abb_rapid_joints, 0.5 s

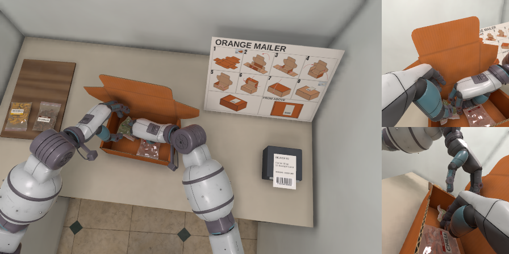R joints 60 17 -32 80 79 -63 -50, 796 44 909, 11 40 -91, 27 87 41, 0, tips 16 61 148, 30 59 153, 5 68 155. L joints 56 25 -25 106 33 -77 38, 791 89 1010, 11 -36 -93, -99 5 -13, 60, tips 22 -28 153, 30 -116 155, 5 -100 154. Torso joints 496. Base. Camera 533 -183 1895, 31 4 -95, 12 -99 0
T_ROB_R: MoveAbsJ [60.3,17.4,-32.1,80.3,78.5,-63.2,-49.5], vmax, fine, tool0;
T_ROB_R: g_MoveTo 0.0;
T_ROB_R: Set_thumb [16.1,61.0,148.3];
T_ROB_R: Set_index [29.7,59.3,152.6];
T_ROB_R: Set_middle [5.1,68.4,154.9];
T_ROB_L: MoveAbsJ [56.3,24.8,-25.3,106.2,33.5,-77.0,37.7], vmax, fine, tool0;
T_ROB_L: g_MoveTo 60.1;
T_ROB_L: Set_thumb [22.5,-27.6,153.0];
T_ROB_L: Set_index [29.8,-116.2,154.6];
T_ROB_L: Set_middle [5.3,-100.0,154.4];
Set_torso [496.2];
Set_base [0.0,0.0,0.0];

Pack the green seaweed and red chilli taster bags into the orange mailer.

T_ROB_R: MoveAbsJ [61.6,19.4,-32.1,82.7,77.9,-65.6,-46.6], vmax, fine, tool0;
T_ROB_R: g_MoveTo 26.2;
T_ROB_R: Set_thumb [21.6,33.8,152.7];
T_ROB_R: Set_index [30.1,81.0,154.8];
T_ROB_R: Set_middle [5.4,80.9,154.5];
T_ROB_L: g_MoveTo 59.9;
T_ROB_L: Set_thumb [22.5,-27.5,153.0];
T_ROB_L: Set_index [29.9,-116.0,154.6];
T_ROB_L: Set_middle [5.9,-99.5,154.0];
